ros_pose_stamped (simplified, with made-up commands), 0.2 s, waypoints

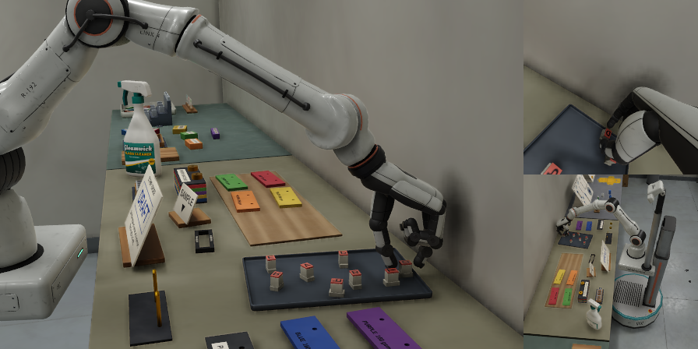R 809 -73 38, 0 0 -100, 100 7 0, 14, tips 22 41 176, 22 92 178, 9 61 105, -14 57 93, -30 56 84. Base. Camera 518 -1075 464, 4 97 -25, 100 -5 -3
pose: {position: {x: 0.8089, y: -0.0731, z: 0.0380}, orientation: {x: -0.681, y: -0.732, z: 0.000, w: 0.003}}
gripper: {position: 0.0143}
thumb: {thumb_x: 0.0217, thumb_y: 0.0412, thumb_z: 0.1762}
index: {index_x: 0.0221, index_y: 0.0921, index_z: 0.1779}
middle: {middle_x: 0.0090, middle_y: 0.0615, middle_z: 0.1048}
ring: {ring_x: -0.0139, ring_y: 0.0571, ring_z: 0.0931}
little: {little_x: -0.0302, little_y: 0.0556, little_z: 0.0836}
base: {forward: 0.0000, left: 0.0000, turn_left: 0.000}

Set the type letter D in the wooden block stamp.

pose: {position: {x: 0.8089, y: -0.0731, z: 0.0340}, orientation: {x: -0.681, y: -0.732, z: 0.000, w: 0.002}}
gripper: {position: 0.0108}
thumb: {thumb_x: 0.0217, thumb_y: 0.0442, thumb_z: 0.1752}
index: {index_x: 0.0221, index_y: 0.0881, index_z: 0.1769}
middle: {middle_x: 0.0090, middle_y: 0.0615, middle_z: 0.1053}
ring: {ring_x: -0.0148, ring_y: 0.0571, ring_z: 0.0931}
little: {little_x: -0.0299, little_y: 0.0556, little_z: 0.0838}
base: {forward: -0.0001, left: 0.0002, turn_left: 0.000}
